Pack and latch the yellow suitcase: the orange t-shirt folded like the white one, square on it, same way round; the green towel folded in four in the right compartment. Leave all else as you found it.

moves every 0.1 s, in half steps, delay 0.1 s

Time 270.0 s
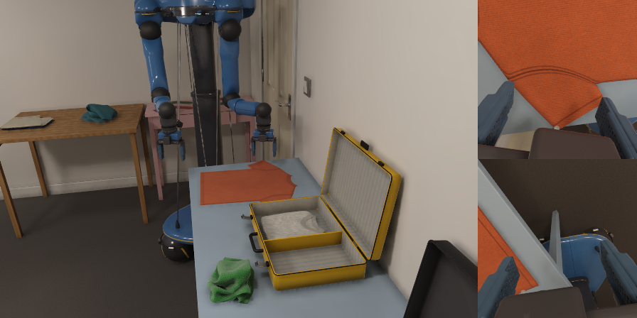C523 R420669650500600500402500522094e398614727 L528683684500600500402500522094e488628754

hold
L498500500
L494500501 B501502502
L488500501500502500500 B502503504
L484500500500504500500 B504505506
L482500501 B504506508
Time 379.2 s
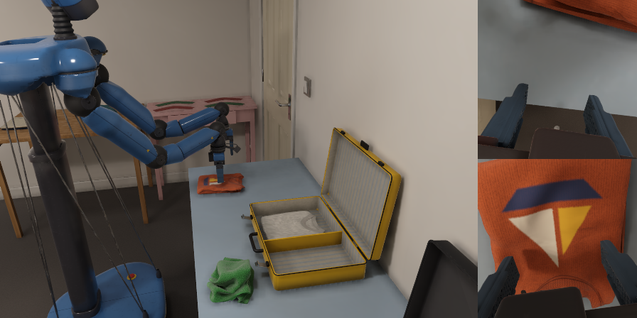C523 R474691646500600500492500600094e414641593 L478684692501600493401501489065e402641674

R510486489500534500500 L505500486
R513488486500534500500 L506500484500498500500
R516488483500534500500 L504500483
R516490481500534500500 L503500481500498500500
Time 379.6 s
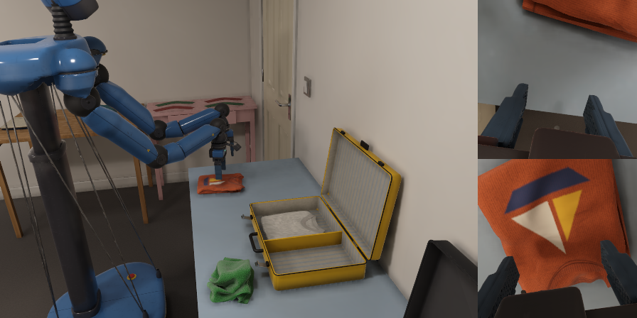C523 R476687644500600500516500599094e415640592 L479684689501600493401501488065e402641673

R517492479500532500491 L505500480
R517494479500532500492 L505500480
R518494481500534500500 L505500480500498500500
R516496483500534500500 L505502478
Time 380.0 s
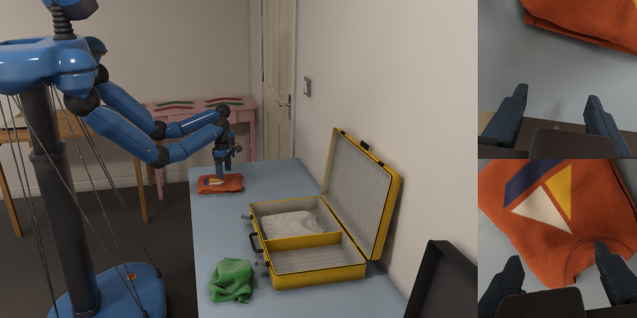C523 R479685639500600500541500591081e417640590 L480684684501600493401501487065e402641671

R515498486500532500500 L505500478
R514500488502532500495 L505500478500498500500
R512498491502534501500 L505500478
R510500489502534501500 L505500478
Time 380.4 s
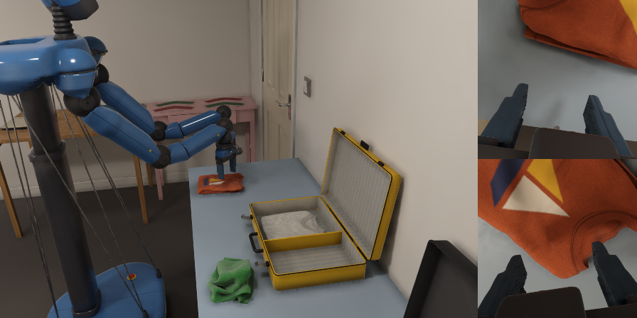C523 R483685636500600501563499578076e419639589 L481684679501600494401500486065e403641669

R510500489502534501500 L505500478
R510500491502532501496 L505500478
R511498493502532501500 L506500476
R510500491502534501497 L506500474500498500500
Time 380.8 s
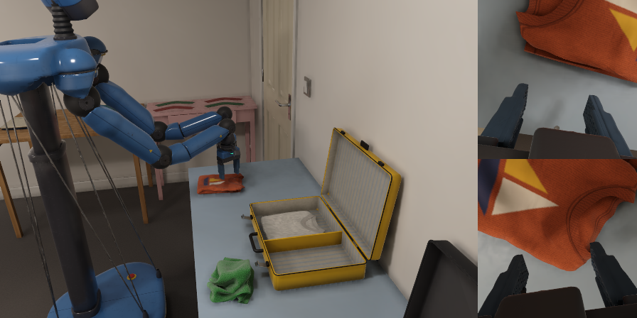C523 R485685634499600503581499558072e421639588 L482684675501600494401500485065e404640667

R510500491502534501500 L506500474
R511500493502532501500 L506500474
R509498494502532501500 L506500474
R509498494502532501497 L504500476
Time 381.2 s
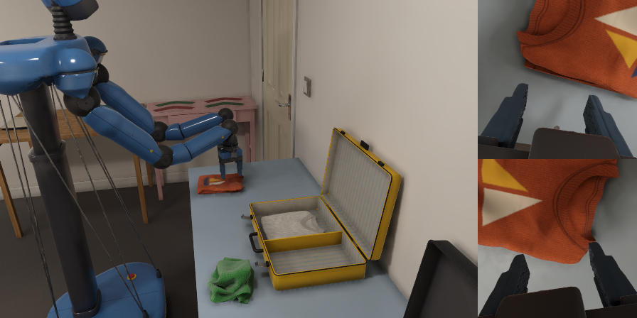C523 R488685632499600505593499536069e422639587 L484685669501600494401500485065e404640664

R507500496502526501500 L503500481
R503500497502518501500 L502500485
R502498500 L502500491
R500498500500502500500
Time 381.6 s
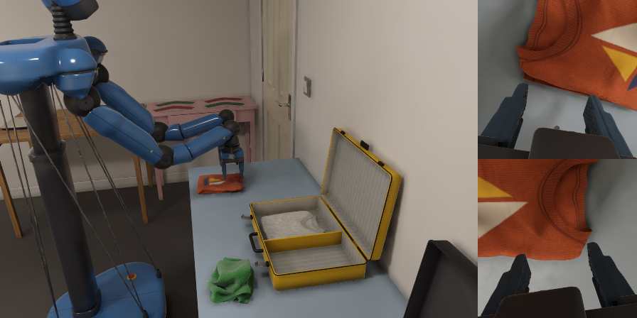C523 R489685631499600507599500516066e423639586 L485685664501600494401500485065e405639663

hold
hold
hold
R494506500500502500500 L501504496500502500500
R488512501500506500500 L502510491498506500500
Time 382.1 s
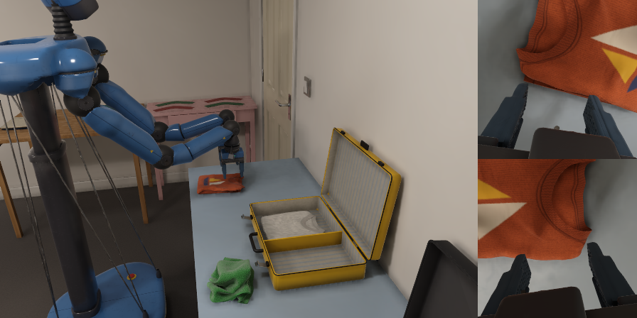C523 R489685631499600507599500515066e423639586 L485685664501600494401500485065e405639662

R484516500500510500500 L501516489498510500500
R484520500500512500500 L501520487500512500500
R487522499500512500500 L501524489500512500500
R494524500500510500500 L500524494500510500500
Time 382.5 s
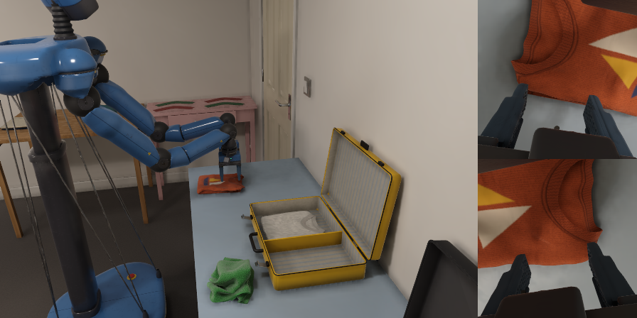C523 R486689631499600507600500507066e420641585 L485689661500600493400500492065e406639662

R498526499500506500500 L500524498500506500500
R498526500 L500526500
R500526500 L500528500
R500526500 L500526500
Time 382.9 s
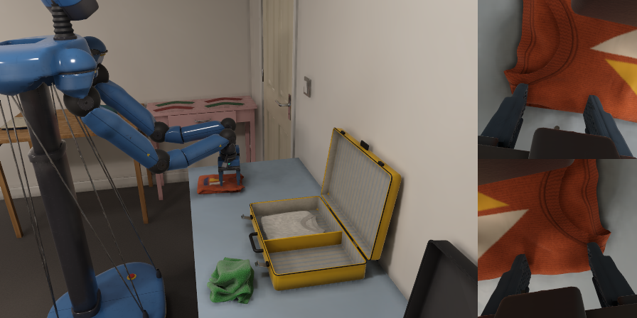C523 R485695631500600507600500504066e418642584 L485695661500600493400500496065e406639661

R500522500 L498522500
R500514500 L498514500
hold
L500500500
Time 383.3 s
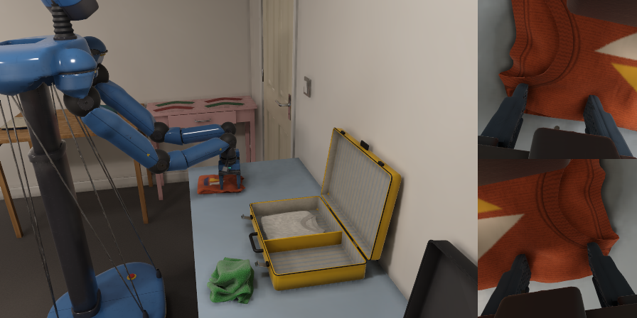C523 R486699631500600507600500504066e418642584 L485699661500600493400500496065e405639661

hold
R500502500
L500500500
L500502500
R498502500 L500504498
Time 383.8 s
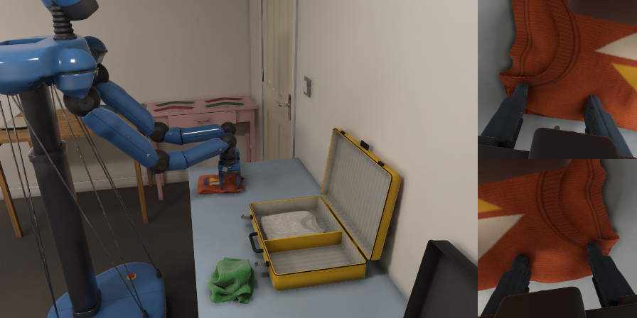C523 R486699631500600507600500504066e418642584 L485699661500600493400500496065e405639661

R498504500
R500504500 L500502500
R500504500 L500504500
L500504500
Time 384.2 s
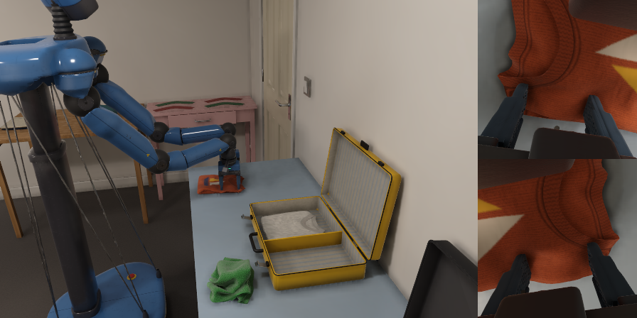C523 R486700631500600507600500504066e418642584 L485700661500600493400500496065e405639661

R500504500
L500504500
hold
R500504500 L500504500
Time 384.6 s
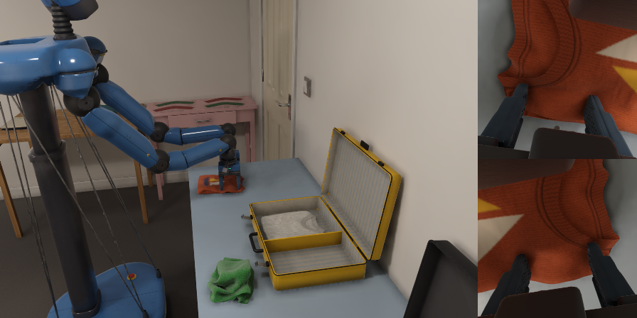C523 R486700631500600507600500504066e418642584 L485700661500600493400500496065e405639661

hold
L500504500
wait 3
R500504500 L500506500
hold
R500504500
R500506500
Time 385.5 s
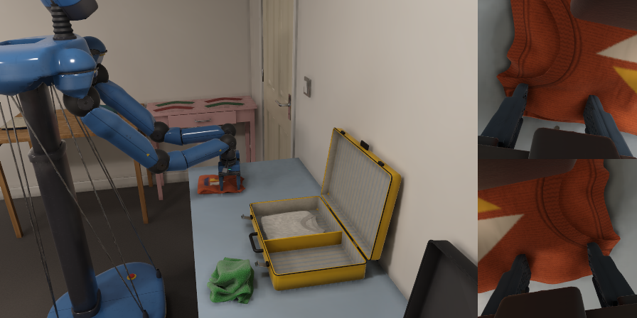C523 R485701631500600507600500504066e418642584 L485701661500600493400500496065e406639661

hold
hold
L500506500
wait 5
R500506500 L500508500
hold
hold
hold
R500506500500500500495 L498508499500500500496
R498506500 L496508499
R494508500498500500490 L494508500500500500490
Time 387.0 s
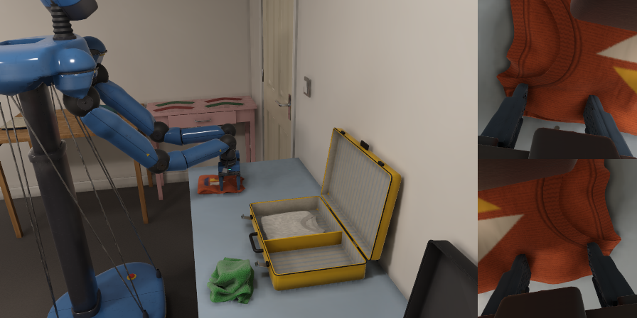C523 R485701631500600507600500504066e418642584 L485701661500600493400500496065e405639661

R492508500 L492508500
R492506500500500500490 L492508500499500502492
R494506500500500498493 L492508500
R494508500500500500490 L494508500500500500494
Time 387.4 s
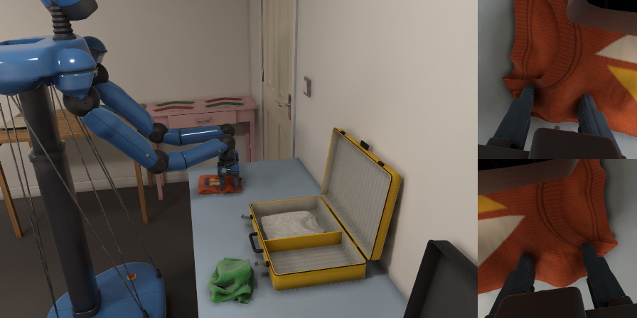C523 R484701631500600507600500504055e417643584 L484701661500600493400500496050e404640661

R494508500 L492508500
R494508500500500500493 L492508500500500502494
R492508500 L492510500
R494508500498500500493 L492510500500500500493
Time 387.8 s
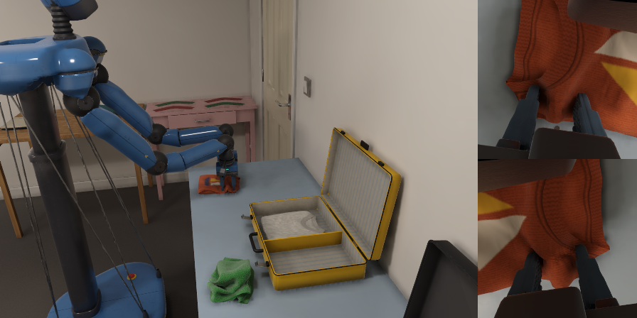C523 R483701631500600507600500504040e416644583 L483701660500600493400500496040e403641661

R492508500 L492508500
R492508500500500500494 L492508500499500502494
R492510500 L490510501
R491510498498500500493 L492510500500500502493
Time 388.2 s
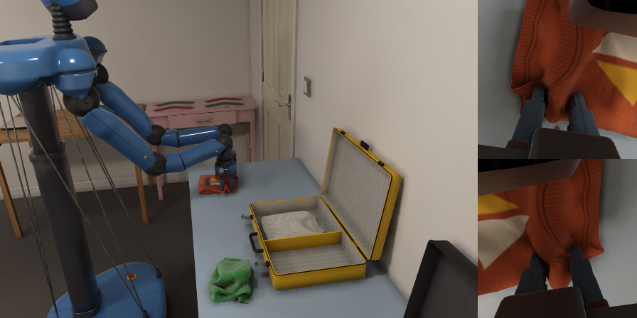C523 R482701631500600507600499504029e415645583 L482701660501600492400500496029e402642661

R489510499 L492510500
R489510499499500502490 L490510501500500500490
R489510499500500502490 L488510501500500500490
R489510497500500502490 L488512501500500502491
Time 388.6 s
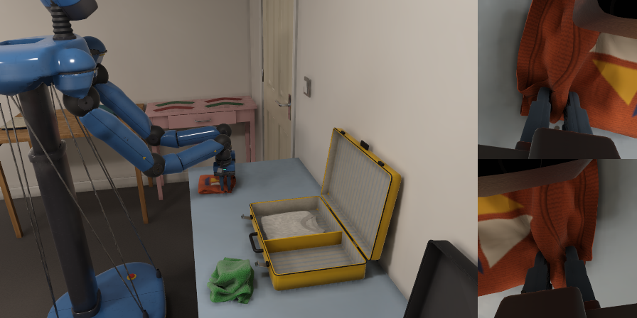C523 R480701631501600507600499504019e414646583 L480701660501600492400501496018e400644661

R491508498499500502491 L490512501500500502491
R495510497499500502492 L494512501500500502493
R498510499499500502492 L496512501501500504493
R498510499499500502492 L496512501501500504494
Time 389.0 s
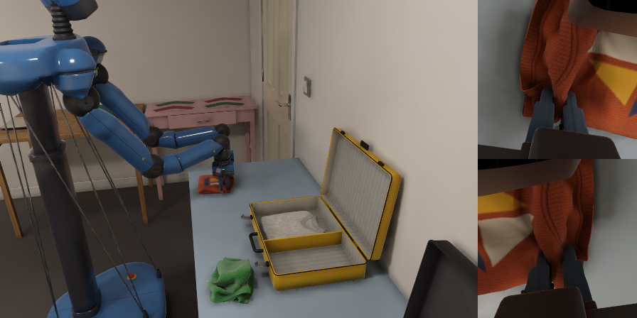C523 R479700631501600508600499504016e413647582 L479701660502600492400501496013e399645661

L497510503500500502494
L497510503500500502494
hold
hold
hold
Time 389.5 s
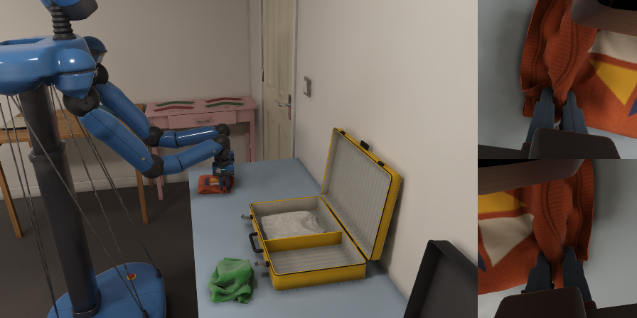C523 R479700631501600508600499504016e413647582 L479701660501600492400501496012e399644661

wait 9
R496504499 L494504501
R496496499497502503500 L494498501
R496486499 L495488503
R496478499 L497480503500502502500
R496474499 L496474501
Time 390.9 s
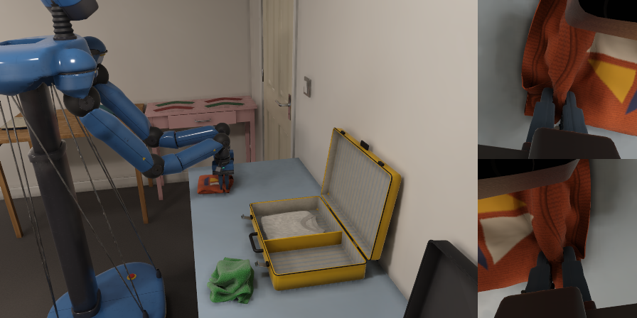C523 R479699631500600507600500503015e413646583 L478699660500600493400500496012e398645661

R496472499 L496472499
R494472500 L494472500
R494472500 L494472500
R494474500 L492474500
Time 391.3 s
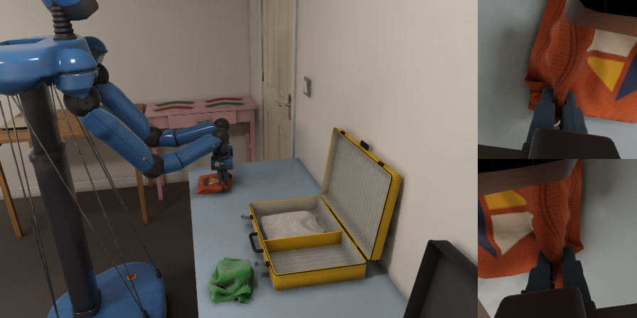C523 R478693631500600506600500503015e413646583 L477693660500600493400499497012e398645661

R494474501 L492476500
R492480500 L494480500
R494486500 L496486501
L498492500
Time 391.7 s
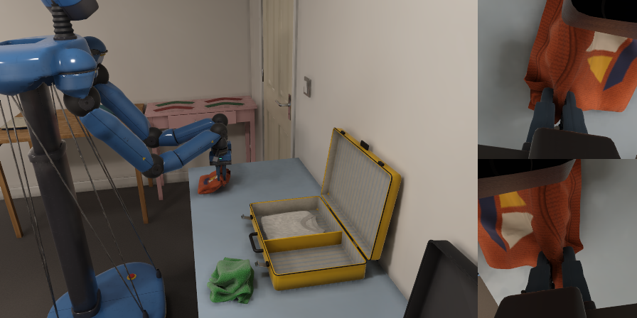C523 R476687631500600506600500503015e412647583 L476688660500600493400499497012e398645661

hold
hold
R500498500498500500500
R500498500
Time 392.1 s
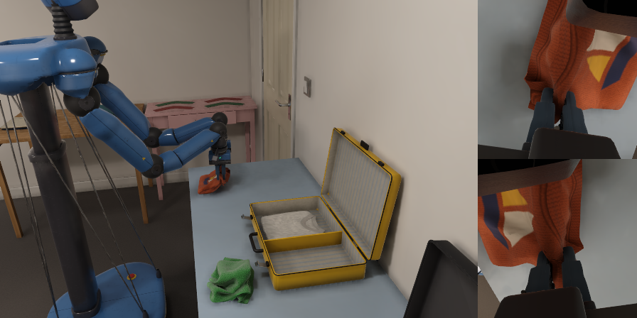C523 R476687631499600506600500503015e412647583 L476687660499600493400499497012e398645661

R500500500500500500500
R500500500
hold
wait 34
R500494500 L500494500
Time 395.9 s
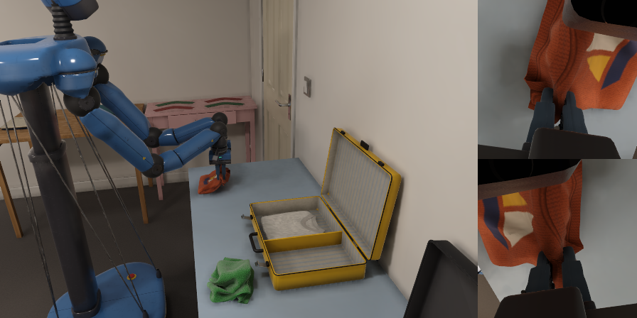C523 R476687631499600506600501503015e413646583 L476687660499600493400499497012e398645661

R500482500e500484500 L500482500e500484500
R500468500e500468500 L500470500e500468498
R498458499e500460500 L500458500e500460500
R498452499e500460500 L498450500e500460500
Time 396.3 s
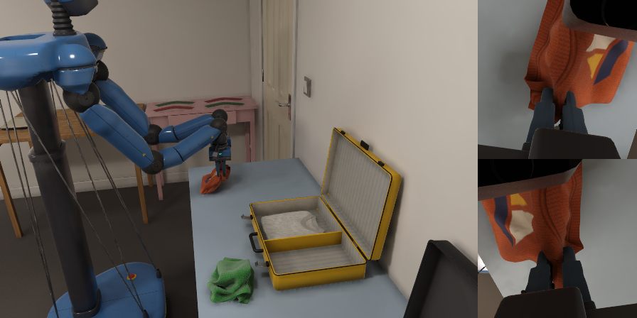C523 R476681631499600506600501503015e413643583 L476682660499600493400499497012e398642661

R500452500e502458500 L498450500e500460500
R500458500e500458500 L500458500e500460500
R500462500e500460500 L500462500e500460500
R500460500e500460500 L500460500e500460500
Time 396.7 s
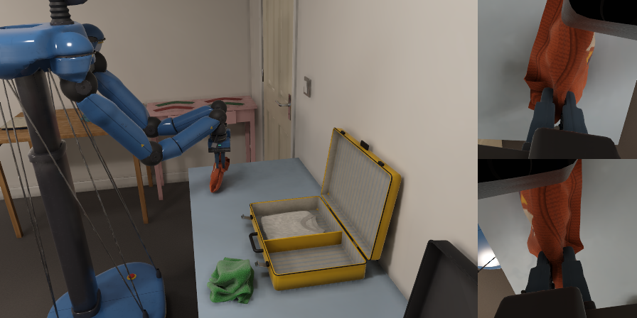C523 R476671631499600506600501503015e413634583 L476672660499600493400499497012e398633661

R498458499e500460500 L500458500e500460500
R498458499e500460500 L500458500e500460500
R500460500e500460500 L498460500e500460498
R500460500e500460500 L498462500e500460498
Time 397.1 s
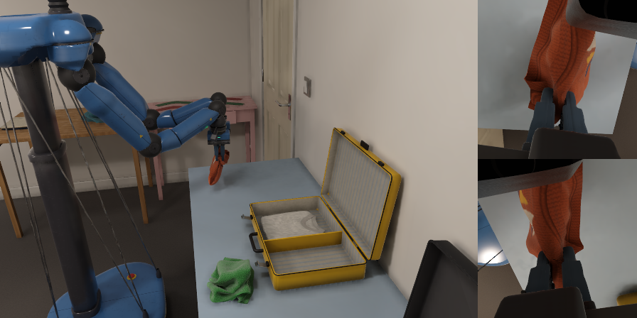C523 R476662631499600506600501503015e413625583 L476663660500600493400499497012e398624661

R500460500e500460500 L500460500e500460498
R500460500e500460500 L500460500e500460500
R500460500e500460500 L500460500e500460500
R498460499e500460500 L500460500e500460498
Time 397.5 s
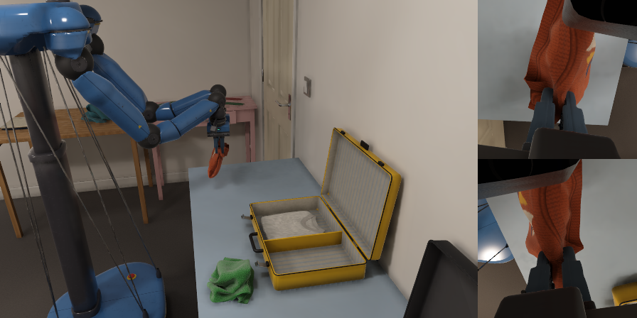C523 R476653631499600506600501503015e413616583 L476654660499600493400499497012e398615661

R498464499e500460498 L500464500e498460499
R500474500e498464499 L498474499e498464499
R500486500e500478498 L498486500e498480499
L500496500
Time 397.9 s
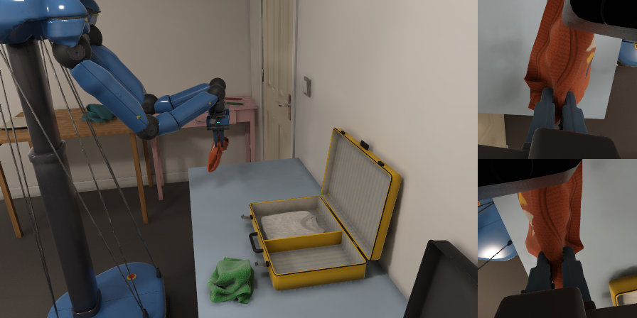C523 R476647631499600506600501503015e413607583 L476647660500600493400499497012e398606661

hold
hold
hold
hold
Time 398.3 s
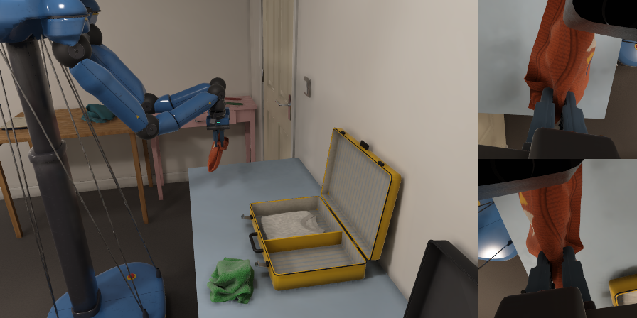C523 R476647631499600506600501503015e413606583 L476647660499600493400499497012e398605661

hold
hold
hold
hold
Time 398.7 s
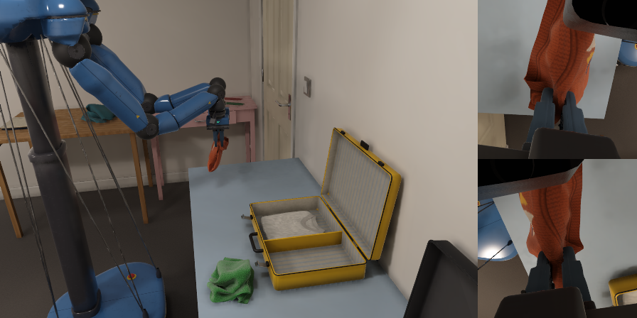C523 R476647631499600506600501503015e413606583 L476647660500600493400499497012e398605661

hold
hold
hold
hold
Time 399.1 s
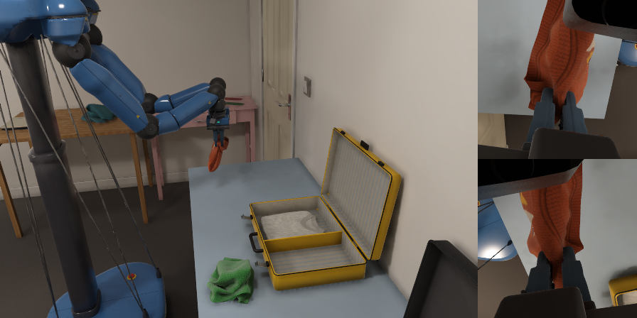C523 R476647631499600506600501503015e413606583 L476647660499600493400499497012e398605661

hold
hold
hold
hold
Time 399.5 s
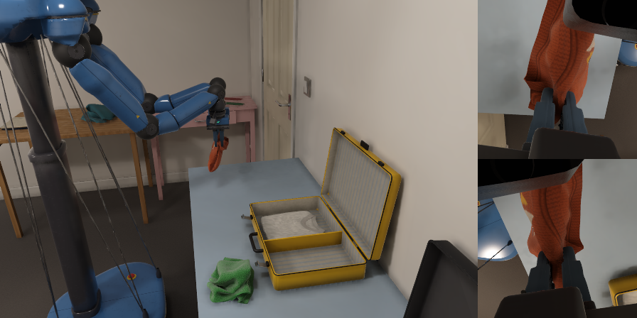C523 R476647631499600506600501503015e413606583 L476647660499600493400499497012e398605661

hold
hold
hold
hold
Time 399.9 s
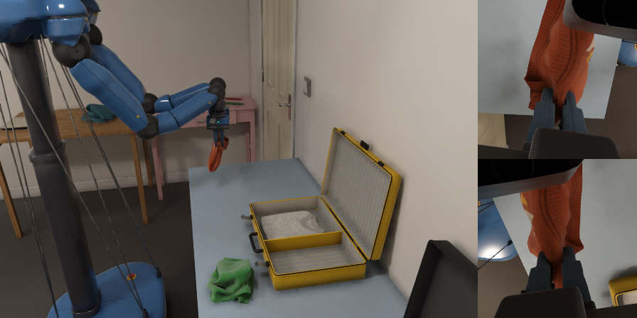C523 R476647631499600506600501503015e413606583 L476647660499600493400499497012e398605661

hold
hold
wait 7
B501496500
B504489500
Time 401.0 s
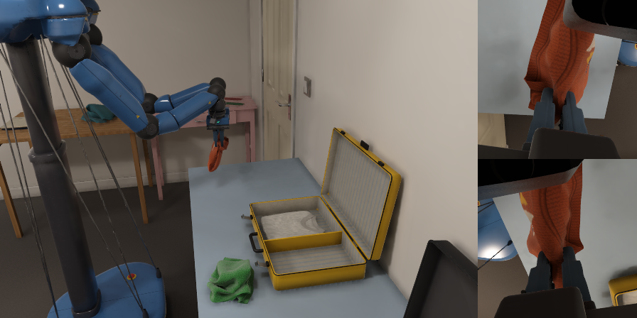C523 R476647631499600506600501503015e413606583 L476647660499600493400499497012e398605661

B508480500
B511471499
B513463499
B516456499
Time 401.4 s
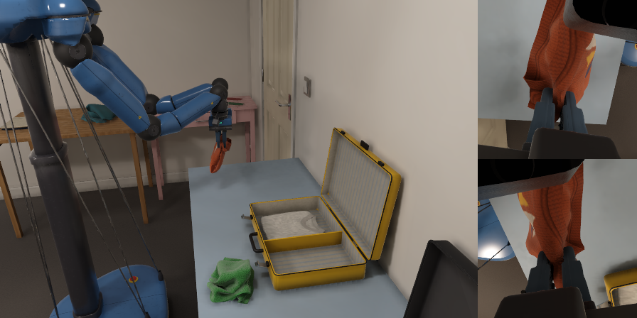C523 R480646625499600505600500503015e417606576 L480647654500600492400500497012e403605654

B519450499
B520446499
B521443499
B523440499
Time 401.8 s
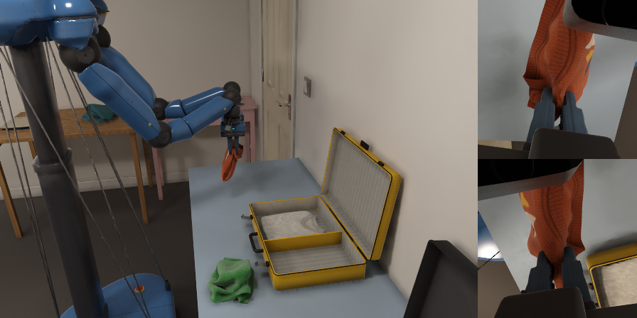C523 R494647604499600506600501503015e430606557 L494647633499600493400499497012e416605634

B524438499
B524437499
B523437499
B522440499
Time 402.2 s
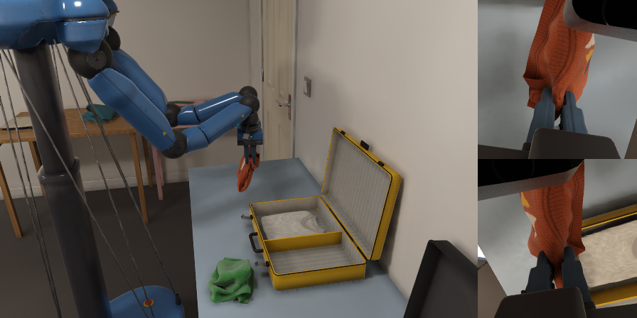C523 R510647580499600506600501502015e447606532 L510647609499600493400499498012e433605610

B521443499
B520447499
B518452499
B515459499
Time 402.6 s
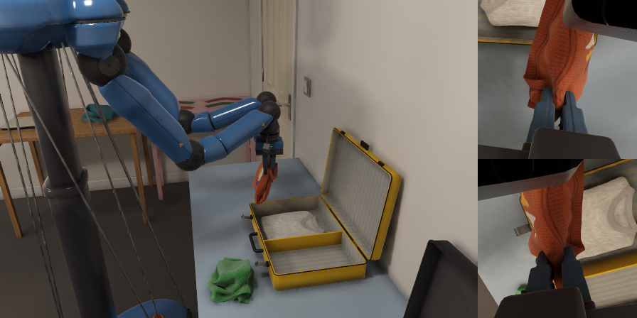C523 R526647556499600506600501502015e462606509 L526647585499600493400499498012e448605586

B513466500
B510473500
B507481500
B504490499
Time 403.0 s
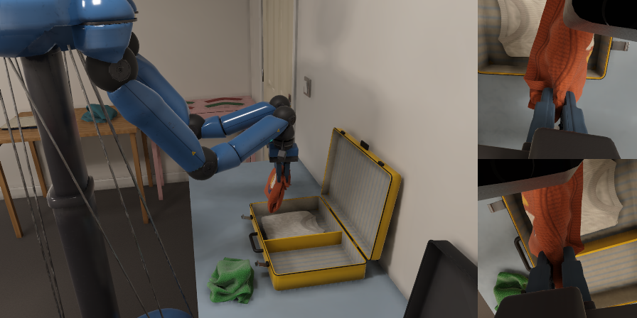C523 R536647541499600506600501502015e471606494 L536647570499600493400499498012e457605572

hold
hold
hold
hold
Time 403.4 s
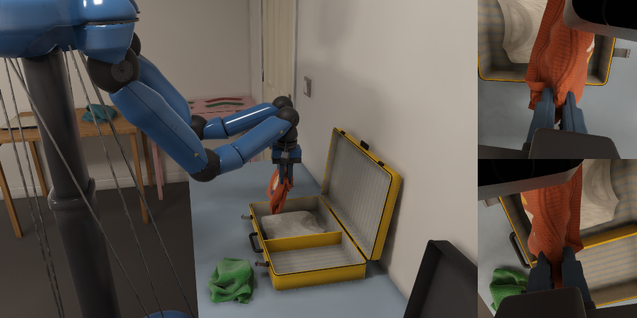C523 R537647539499600506600501502015e473606492 L537647568499600493400499498012e459605570

hold
hold
B500500500
hold
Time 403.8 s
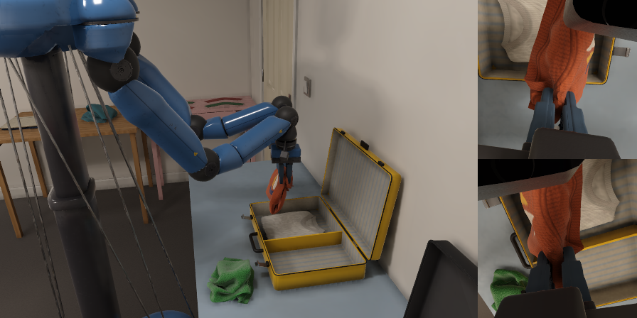C523 R537647539499600506600501502015e473606492 L537647568499600493400499498012e459605570

hold
hold
hold
hold
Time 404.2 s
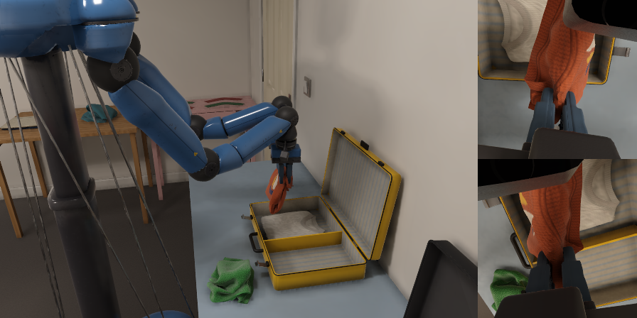C523 R537647540499600506600501502015e473606492 L537647569499600493400499498012e459605570

R499502494500498500500 L497502495500498500500
R498504492500496500500 L494504491500496500500
R498504490500494500500 L489504488500494500500
R497506486500492500500 L486506487500490500500
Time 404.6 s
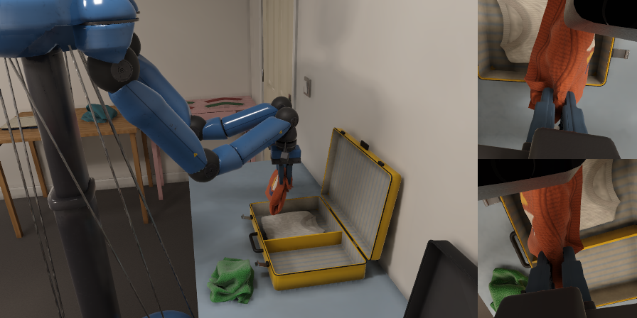C523 R536647539499600506600501503015e472607492 L536648567499600493400499497012e458606570

R496508485500490500500 L486508485500490500500
R496508485500490500500 L488508485500492500500
R496508485500490500500 L488508485500490500500
R497506486500490500500 L488508485500490500500
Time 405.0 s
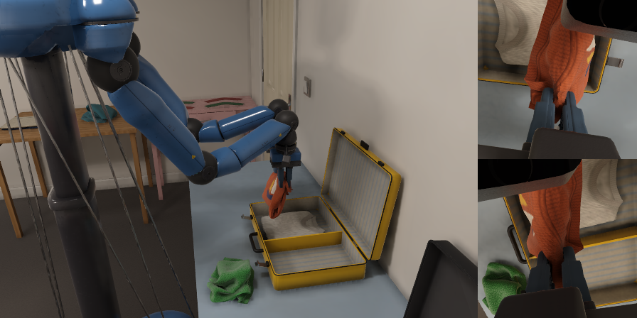C523 R536649536499600506599501510015e471608490 L533649564500600493401499490012e455608568

R498504490 L489506488500492500500
R498502492500496500500 L492502494
R499502496 L497502497500498500500
R500500498500498500500
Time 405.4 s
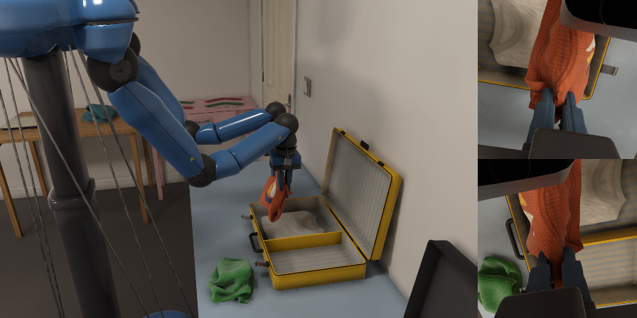C523 R535650533498600506599501516015e470609488 L531651562501600493401499484011e453609568

hold
L500498500
R498500500
hold
L498498500
hold
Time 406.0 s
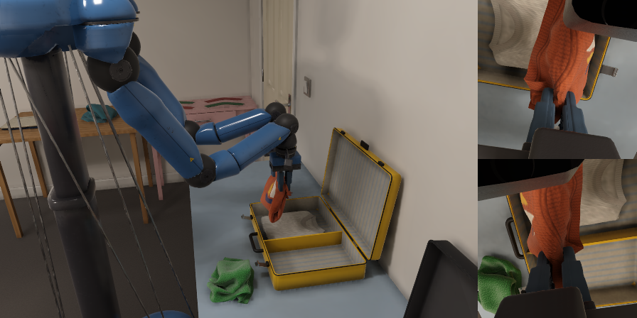C523 R535650533498600506599501516015e470609488 L531651562501600493401499484011e453609567

hold
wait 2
R500502500 L498502500
R500514500e500516500 L498514500e500516500
R500530500e500534500 L500532500e500534500
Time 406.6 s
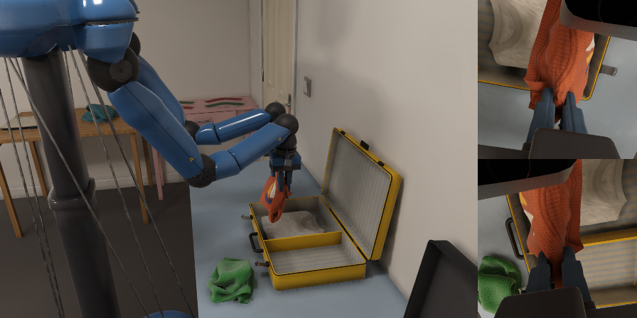C523 R535651533498600506599501516015e470609488 L531651562501600493401499484011e453609567

R500544498e498544499 L500544500e500542500
R500550500e498542499 L502550500e500542500
R500548500e498542499 L500548500e498540500
R500540500e500540500 L500540500e500540500
